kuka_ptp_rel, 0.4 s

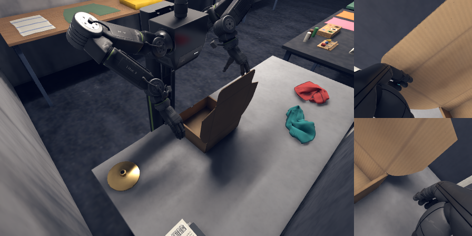R joints 20 122 -51 144 37 -28 76, 335 -360 162, -1 0 -100, 100 0 -1, 81, tips 13 -10 103, 18 89 104, 3 90 105, -11 90 102, -24 88 86. L joints 137 9 -111 118 -89 69 -73, 409 -45 314, 0 -1 -100, -100 0 0, 81, tips 13 10 103, 18 -89 104, 3 -90 105, -11 -90 102, -24 -88 86. Torso joints 727. Base. Camera 702 -778 796, -45 53 -71, 76 65 1

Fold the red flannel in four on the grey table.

R: PTP_REL {A1 -0.17, A2 -0.19, A3 0.71, A4 0.41, A5 0.27, A6 -0.85, A7 0.07}
L: PTP_REL {A1 0.01, A2 0.65, A3 -0.17, A4 0.49, A5 -0.23, A6 -0.19, A7 -0.02}
SET_base({forward 3.3, left 23.7, turn_left -0.29})
